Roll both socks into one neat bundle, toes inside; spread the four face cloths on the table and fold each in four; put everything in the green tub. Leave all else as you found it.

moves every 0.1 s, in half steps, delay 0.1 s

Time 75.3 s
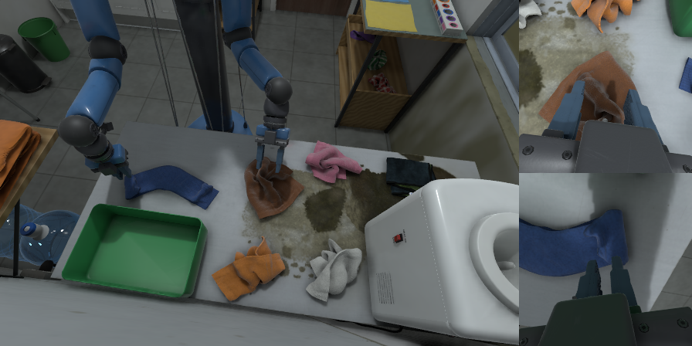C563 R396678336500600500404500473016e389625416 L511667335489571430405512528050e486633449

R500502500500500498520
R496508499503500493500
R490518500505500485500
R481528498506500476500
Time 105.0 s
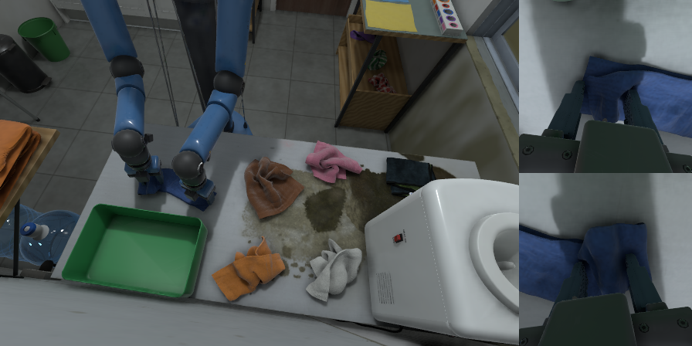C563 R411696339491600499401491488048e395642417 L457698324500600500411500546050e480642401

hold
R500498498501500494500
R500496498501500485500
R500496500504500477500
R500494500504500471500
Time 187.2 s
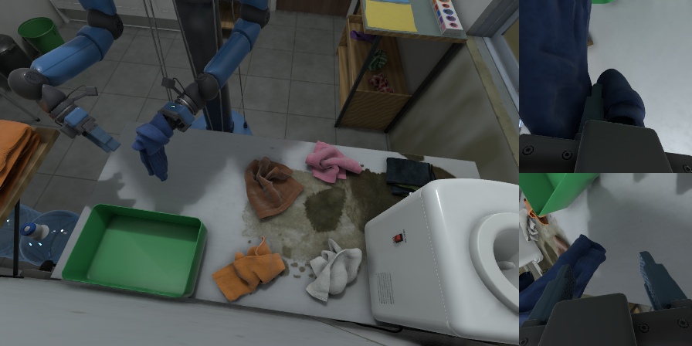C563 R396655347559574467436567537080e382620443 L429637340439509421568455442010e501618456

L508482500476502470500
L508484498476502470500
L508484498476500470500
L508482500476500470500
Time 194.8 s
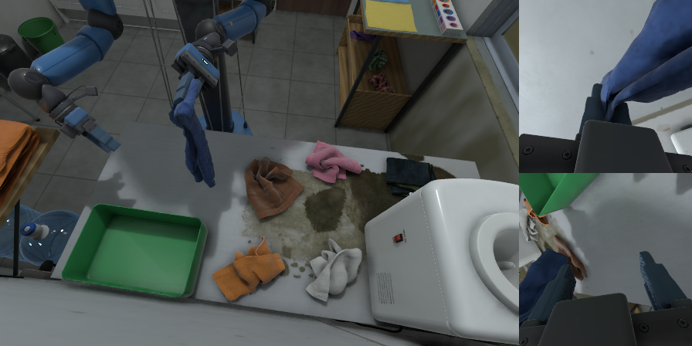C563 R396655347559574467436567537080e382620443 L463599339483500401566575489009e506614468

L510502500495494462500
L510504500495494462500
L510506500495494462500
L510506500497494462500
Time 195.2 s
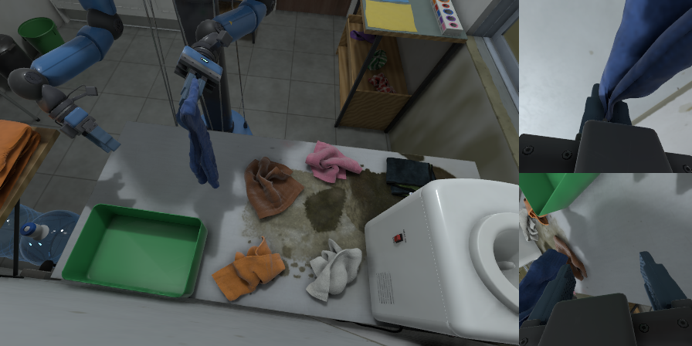C563 R396655347559574467436567537080e382620443 L465600339487500401584553489009e506614468

L508506500497494462500
L508508500497494462500
L510510500497494464500
L510508500497494464500
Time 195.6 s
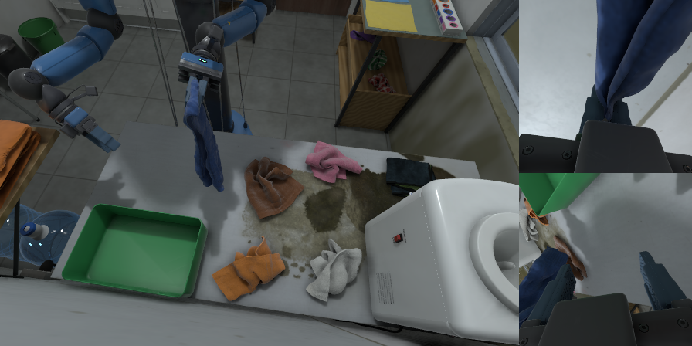C563 R396655347559574467436567537080e382620443 L467602339492500400596526492009e507614468

L510510500499494462500
L508512500499494462500
L508512500499496464500
L508510500498496470500
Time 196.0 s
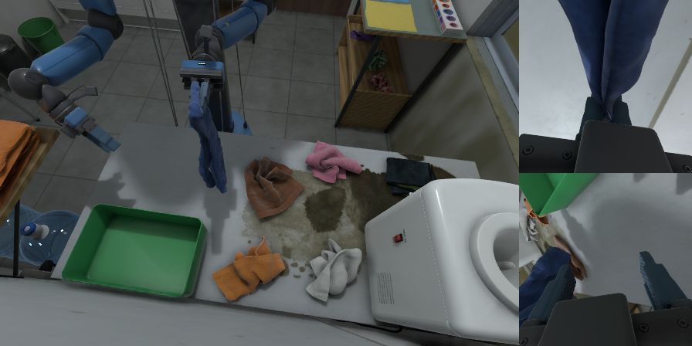C563 R396655347559574467436567537080e382620443 L469604339496500400600497496009e507614468

L506508499500496480500
L502504500500498490500
hold
hold
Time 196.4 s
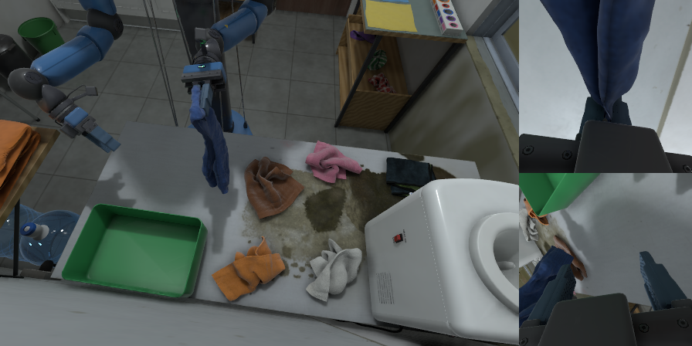C563 R396655347559574467436567537080e382620443 L470605338498500400599484498009e507614468

hold
hold
hold
hold
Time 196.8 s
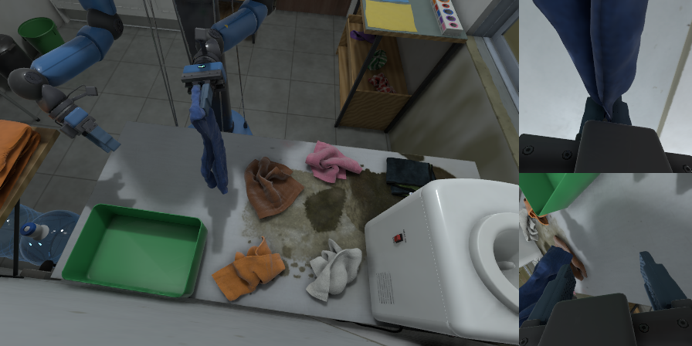C563 R396655347559574467436567537080e382620443 L470605338498500400599484498009e507614468

hold
hold
hold
hold
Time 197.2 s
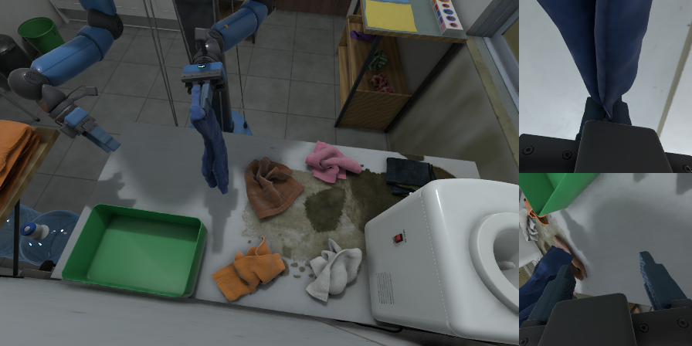C563 R396655347559574467436567537080e382620443 L470605338498500400599484498009e507614468

hold
R507498505500492500460
R514496511500484500460
R522494518500478500460
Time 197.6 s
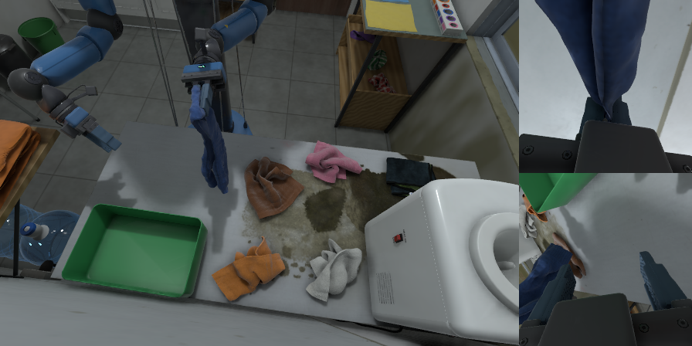C563 R397655348560574471433567533080e382620442 L470605338498500400599484498009e507614468

R527494523500472500500
R529492525500468500464
R529492525500468500500
R529494525500470500500
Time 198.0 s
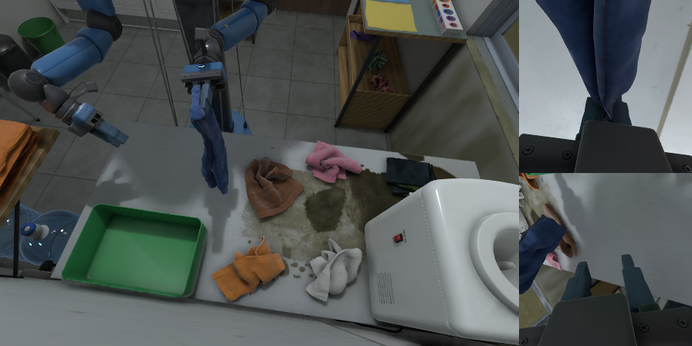C563 R403654353565574483428567519040e382619441 L470605338498500400599484498009e507614468

R530494527500470500500
R528492527500468500500
R527492525500470500500
R522494520500476500500
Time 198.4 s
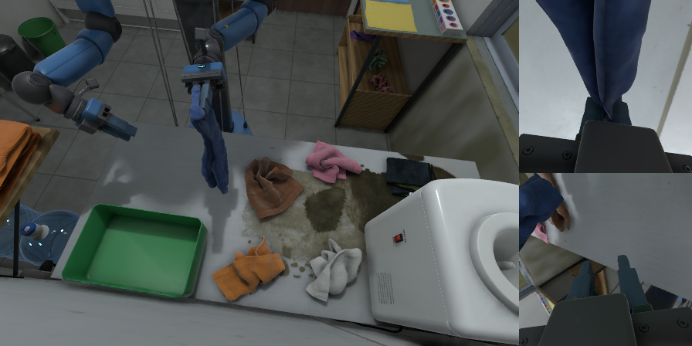C563 R409652358567574498426567502030e382619438 L470605338498500400599484498009e507614468

R515496513500482500500
R507496507
R503498504
hold
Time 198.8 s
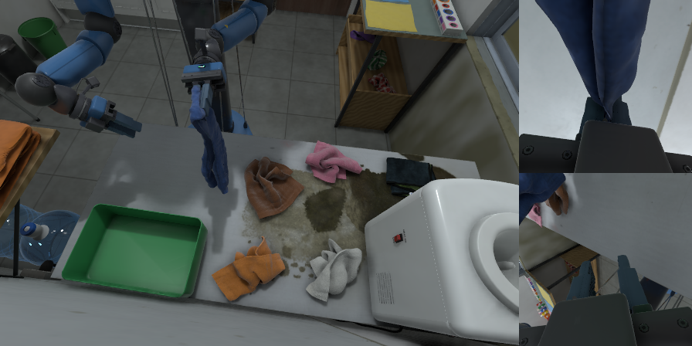C563 R412651361567575505426567494030e383619436 L470605338498500400599485498009e507614468

hold
hold
R493498497500500502500 L496512501500500498500
R486496493501500504500 L490526502501498496500
R480494490499500506500 L484542503501498494500
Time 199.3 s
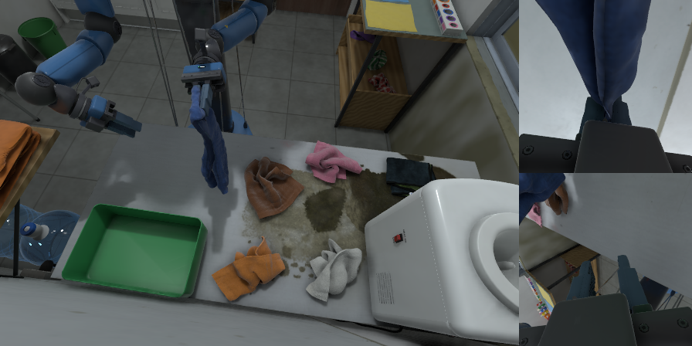C563 R411651361566575505425566494030e383619436 L470606339498500400599484498009e507614468

R475494487500500508500 L478552504500498492500
R475494487500500508500 L471554506500498492500
R478494490499498506500 L464550505501498494500
R480496494499498506500 L460548506501498494500
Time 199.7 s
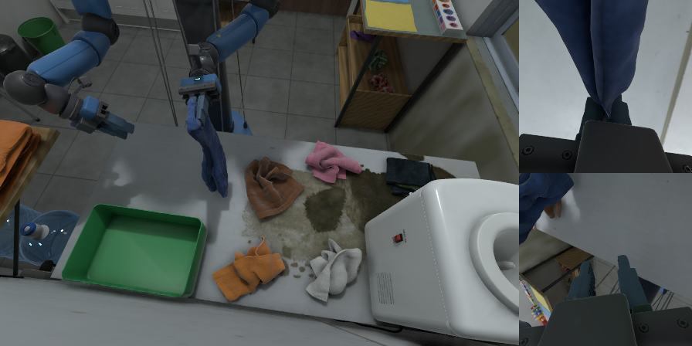C563 R406650358562578505422562494030e382618433 L465617339500500400598479500009e510614464

R484496493 L459544508500498492500
R486496493501500504500 L457542509500498492500
R487496494499500504500 L455542509500498492500
R487496494499500504500 L457544509502498491500
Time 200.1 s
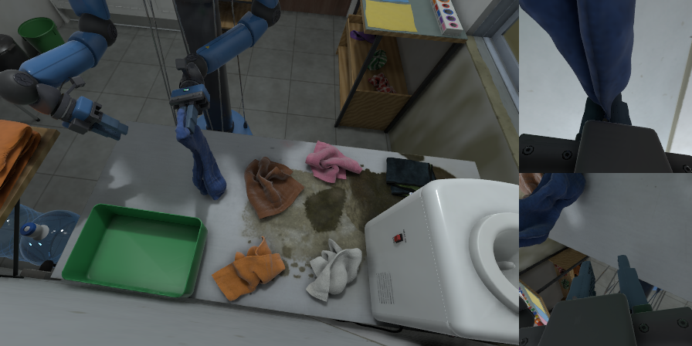C563 R403649356559580505420559493030e381617431 L456627341502500400596474502009e510616457

R485496495501498504500 L457542509502498491500
R486496493501498504500 L455542509500498492500
R486496493499500504500 L454542507500498492500
R487498496499500504500 L456542507501498494500
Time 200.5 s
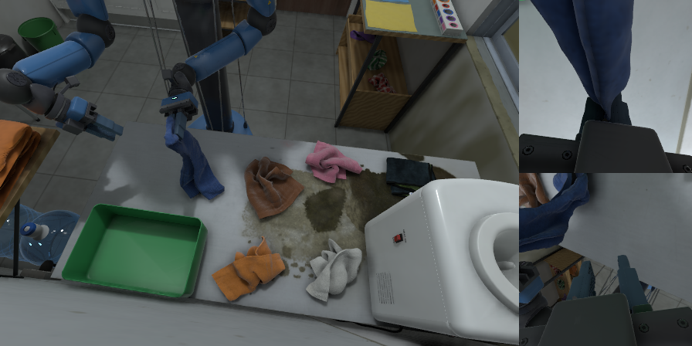C563 R399648355556582506418557492030e380617428 L445638343504500400594467504009e505619447

R489498496 L457542509501498494500
R493496497500500502500 L457542509502498491500
R495496497 L455542509502498491500
R498498498 L454542507501498494500
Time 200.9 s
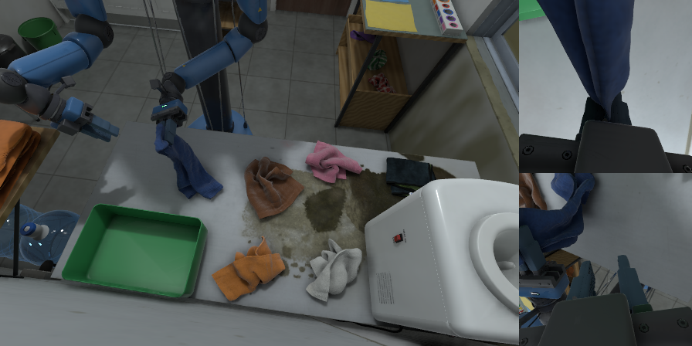C563 R397648354555583505417555492030e380616428 L437646345506500400592462505009e499620442

L454540507501498494500
L455540509501498494500
L457542509501498494500
L466532505503498493500
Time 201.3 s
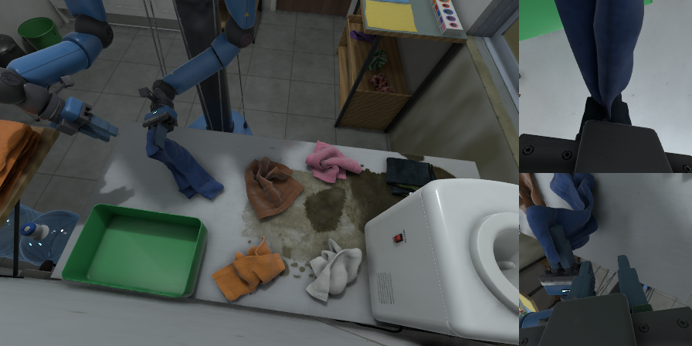C563 R397648354555584505417555492030e380616427 L427655347507500400590458507009e488620436

L484514503
hold
L502500500
hold
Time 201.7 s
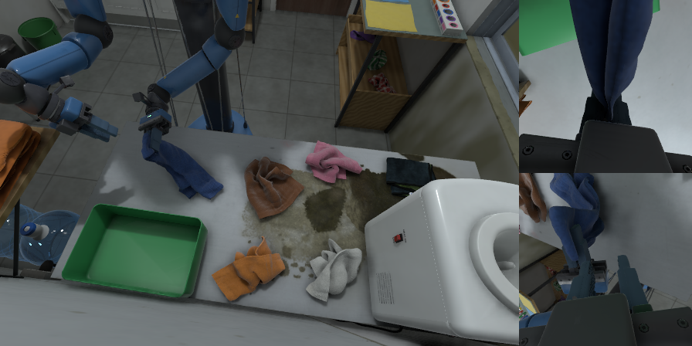C563 R397648354555584505417555492030e380616427 L422659348508501400589455507009e482620433

hold
hold
hold
L510486498498500500500
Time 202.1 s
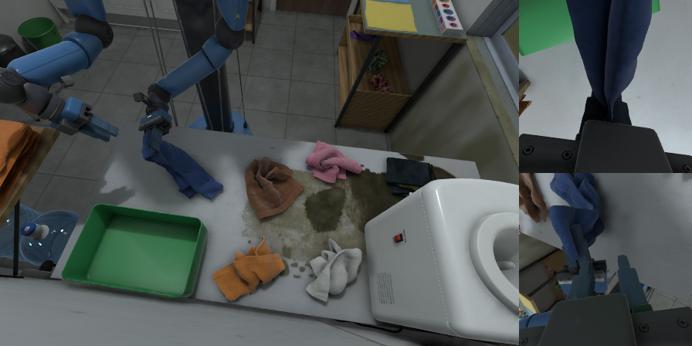C563 R397648354555584505417555492030e380616427 L422659348508501400589455507009e482620433

L522474496498502502500
L536460495499504504500
L544448493499504504500
L547444491499504504500
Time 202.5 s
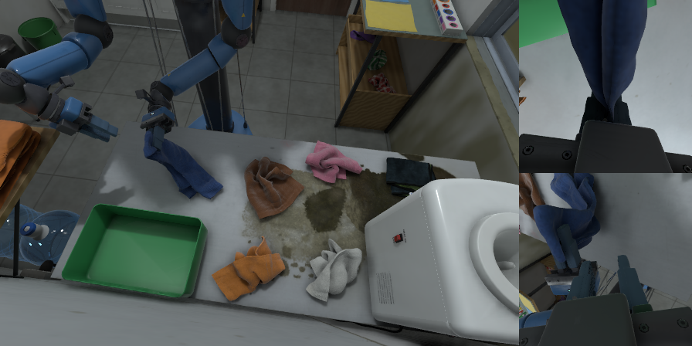C563 R397648354555584505417555492030e380616427 L426654347507501400590457506009e488620436

L547444491499504506500
L547444491497502507500
L547444491497502505500
L547444491499504504500
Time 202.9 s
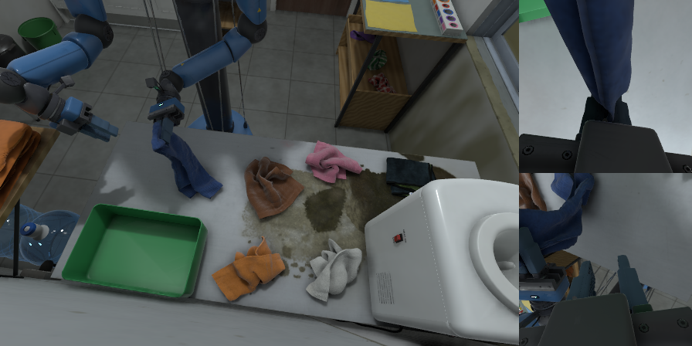C563 R397648354555584505417555492030e380616427 L438640344504500400592461503009e503620445

L549444490499504506500
L549444492497502507500
L547444493498502509500
L547446493500504510500
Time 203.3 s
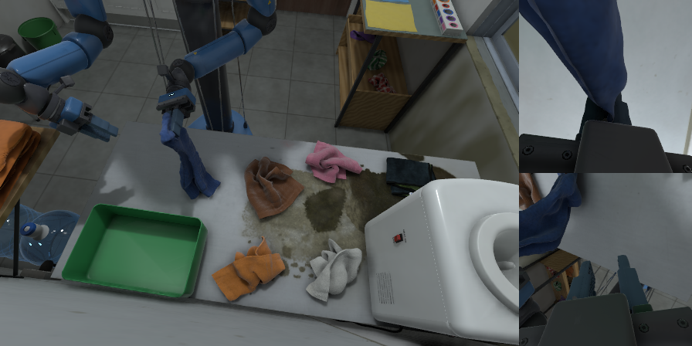C563 R397648354555584505417555492030e380616427 L448630342501500400594465501009e508618451

L549446492500502510500
L549444492498502511500
L549446492498502511500
L551448492500502512500
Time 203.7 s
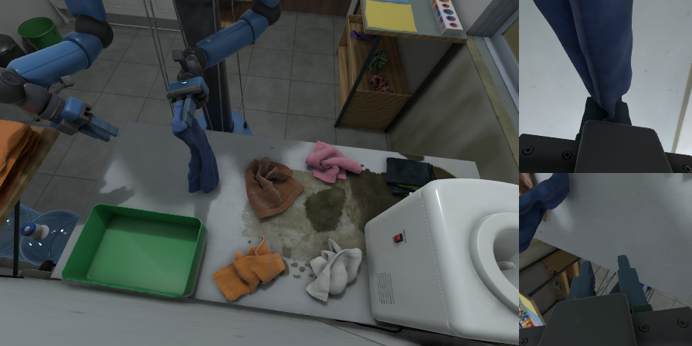C563 R397648354555584505417555492030e380616427 L458618340499500400596473499009e511616460

L553450491500500512500
L558456493500498510500
L562464492499496506500
L551472492499496504500
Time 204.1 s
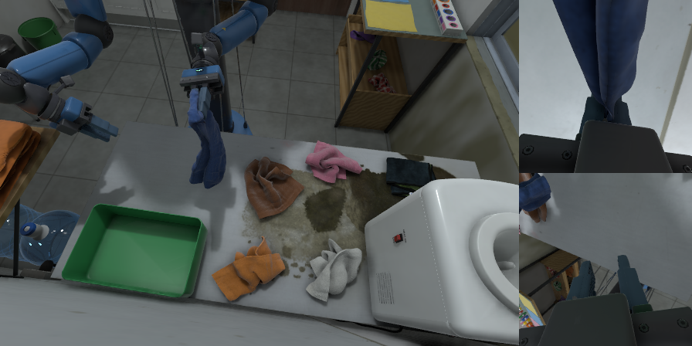C563 R397648354555584505417555492030e380616427 L472606338499500400598482499009e505613470

L538480495499496504500
L520488498
L506496499
hold
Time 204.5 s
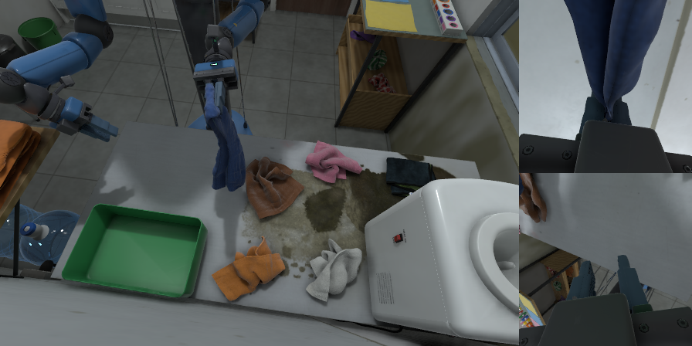C563 R397648354555584505417555492030e380616427 L479603337501500400599484501009e502613471

hold
hold
hold
hold
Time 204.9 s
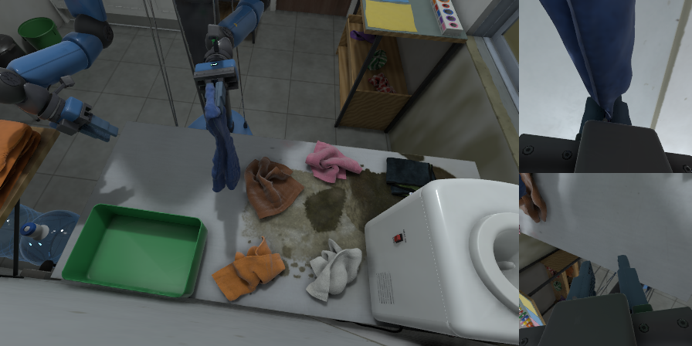C563 R397648354555584505417555492030e380616427 L479603337501500400599484501009e502613471

L500502500
hold
hold
hold
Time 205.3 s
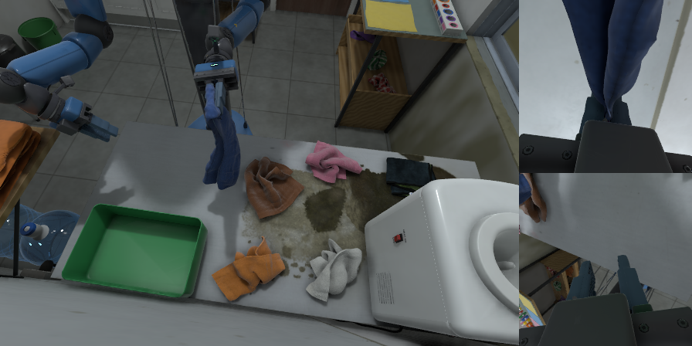C563 R397648354555584505417555492030e380616427 L479603337501500400599484501009e502613471

hold
hold
hold
hold
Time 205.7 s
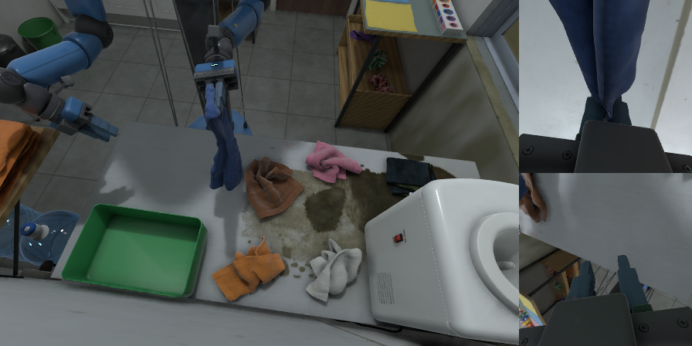C563 R397648354555584505417555492030e380616427 L479603337501500400599484501009e502613471

hold
hold
hold
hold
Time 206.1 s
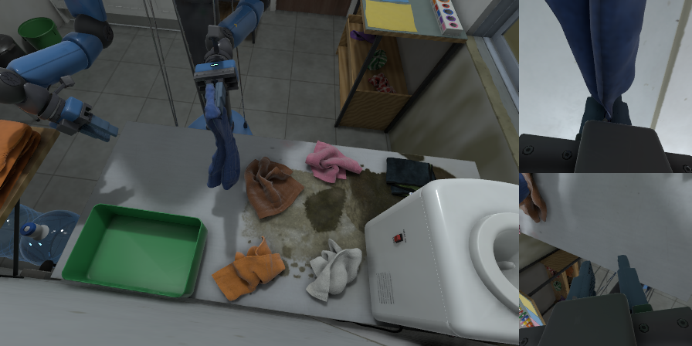C563 R397648354555584505417555492030e380616427 L479603337501500400599484501009e502613471

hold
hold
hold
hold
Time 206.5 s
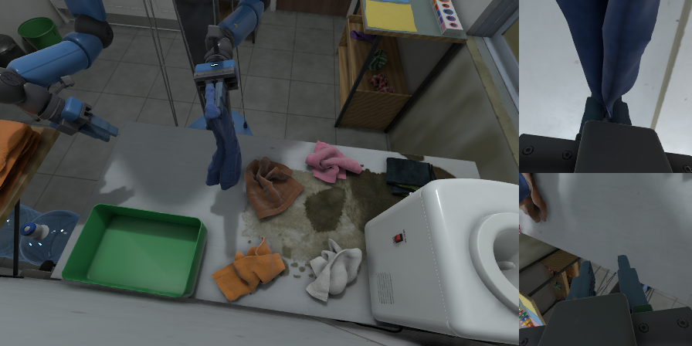C563 R397648354555584505417555492030e380616427 L479603337501500400599484501009e502613471

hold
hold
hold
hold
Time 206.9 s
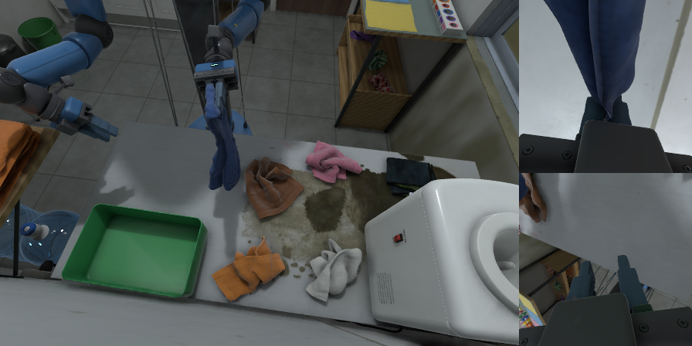C563 R397648354555584505417555492030e380616427 L479603337501500400599484501009e502613471

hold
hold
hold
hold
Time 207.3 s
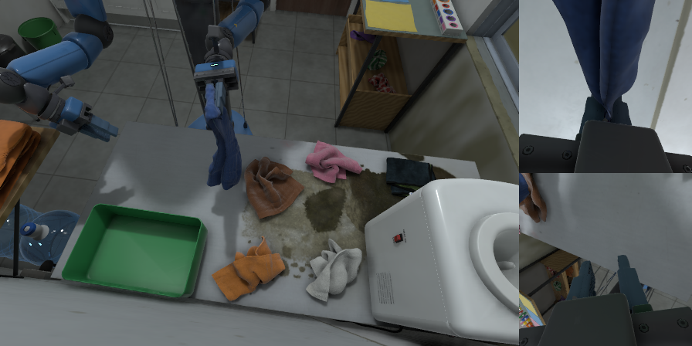C563 R397648354555584505417555492030e380616427 L479603337501500400599484501009e502613471

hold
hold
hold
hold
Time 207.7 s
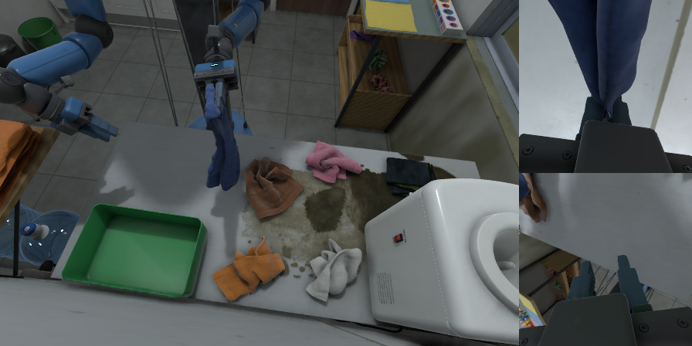C563 R397648354555584505417555492030e380616427 L479603337501500400599484501009e502613471

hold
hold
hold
L498510500
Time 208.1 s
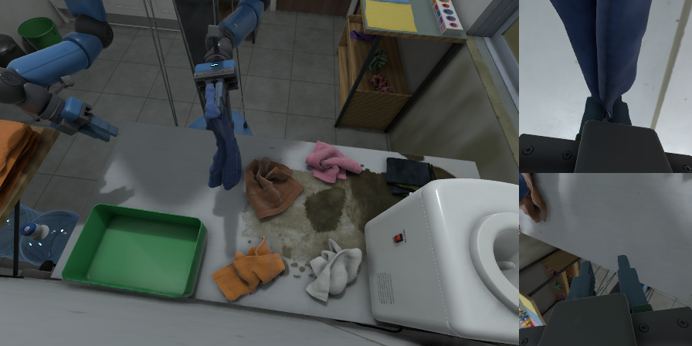C563 R397648354555584505417555492030e380616427 L479603337501500400599484501009e502613471

L496524501500500498500
L494540501499500496500
L492550502501500494500
L484548503500500492500
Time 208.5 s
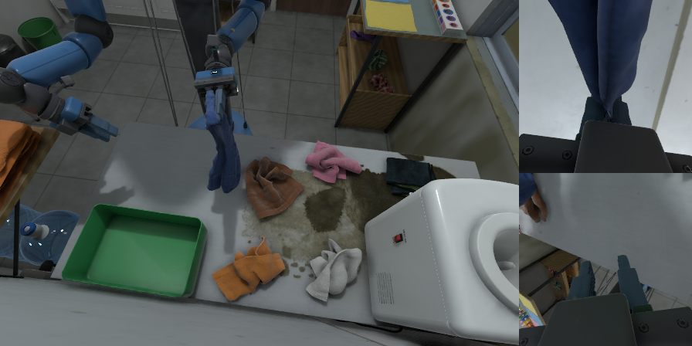C563 R397648354555584505417555492030e380616427 L478609337501499400598482501009e503613471

L474540503501500494500
L466532505501500494500
L460528506501500494500
L458526504501500494500
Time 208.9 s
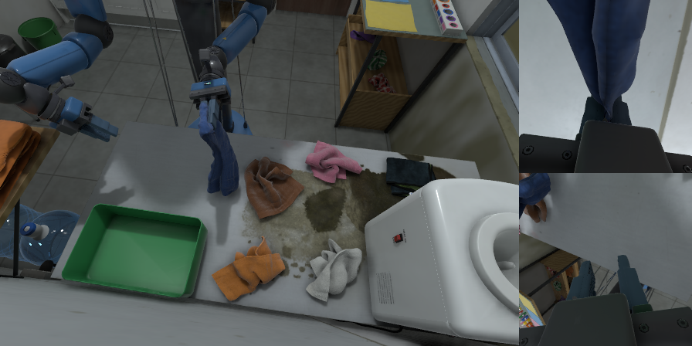C563 R397648354555584505417555492030e380616427 L472618338501500400597476501009e506614469

L458526504501500494500
L460526506501502494500
L460526506501502494500
L460526504501500494500
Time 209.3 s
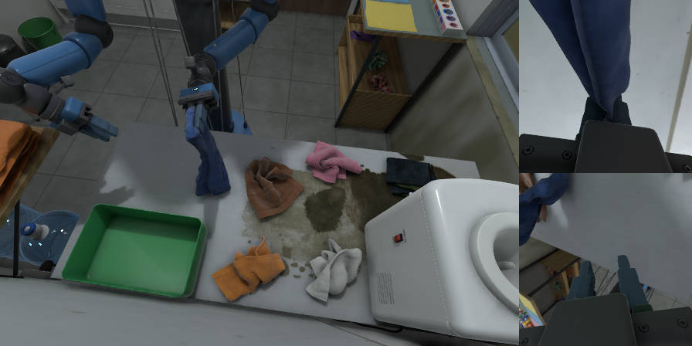C563 R397648354555584505417555492030e380616427 L463624339501500400596472501009e509615463

L458526504501500494500
L458526504501500494500
L460526506501500494500
L460528504499500494500
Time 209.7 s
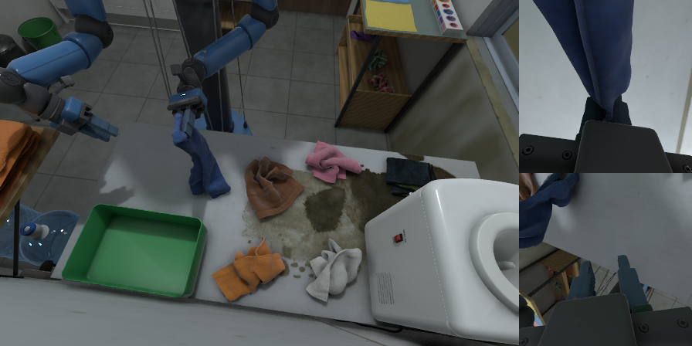C563 R397648354555584505417555492030e380616427 L454630340501500400594467501009e509617456

L460532504501502494500
L460534504501502494500
L462536503500502492500
L460536504501502494500
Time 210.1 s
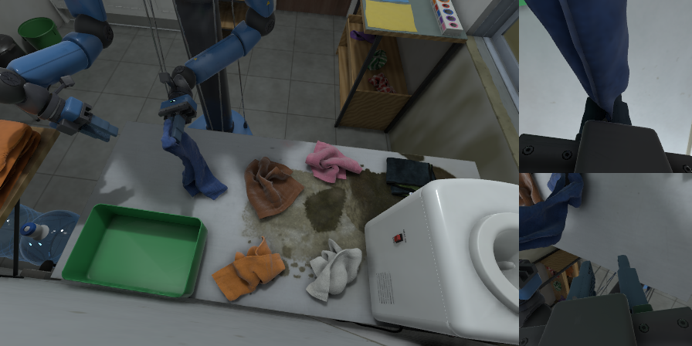C563 R397648354555584505417555492030e380616427 L445637341500499400593463501009e506619449

L460536504501502494500
L460538504501500494500
L460538504501500494500
L460538504501502494500
